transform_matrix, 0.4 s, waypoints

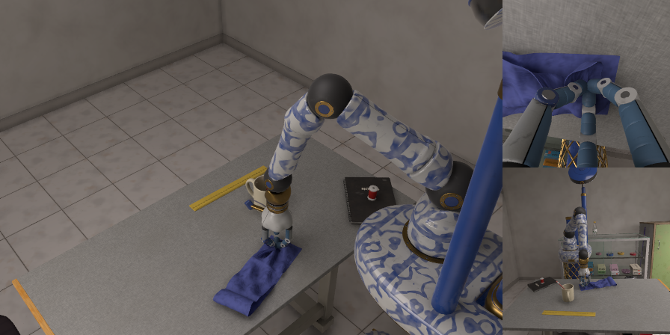R 434 171 22, 0 0 -100, -20 -98 0, 0, tips 0 -7 148, 8 5 148, -3 6 147. Camera -322 909 1191, 58 -50 -64, -66 -75 -1
matrix: 0.980 -0.199 -0.004 0.434 -0.199 -0.980 -0.001 0.171 -0.004 0.002 -1.000 0.022; gripper: 0.000; thumb: 0.000 -0.007 0.148; index: 0.008 0.005 0.148; middle: -0.003 0.006 0.147

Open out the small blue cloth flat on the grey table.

matrix: 0.942 -0.335 -0.005 0.432 -0.335 -0.942 0.000 0.168 -0.004 0.002 -1.000 0.035; gripper: 0.042; thumb: 0.000 0.023 0.126; index: -0.027 -0.016 0.116; middle: 0.028 -0.016 0.115
